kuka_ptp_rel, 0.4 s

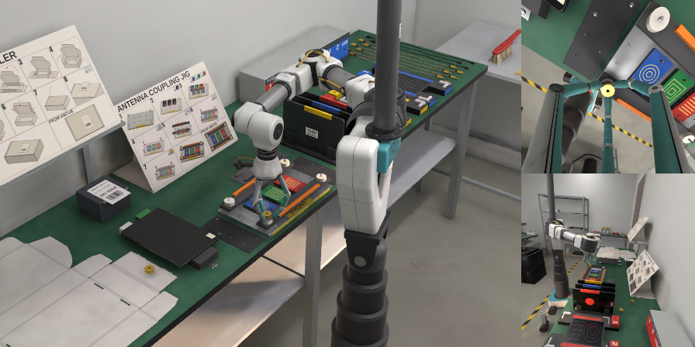R joints 84 47 -93 129 -101 87 2, 334 -111 52, 0 0 -100, -18 -98 0, 27, tips 0 -20 199, 17 10 199, -18 10 199. Torso joints 337. Base. Camera -357 1533 1368, 33 -77 -55, -92 -39 0

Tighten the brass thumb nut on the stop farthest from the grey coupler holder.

PTP_REL {A1 2.61, A2 -0.07, A3 -2.90, A4 0.11, A5 0.65, A6 -1.99, A7 -50.80}
GRIP(29.6)
SET_thumb({thumb_x 0.0, thumb_y -1.9, thumb_z 0.9})
SET_index({index_x 0.8, index_y 1.0, index_z 0.0})
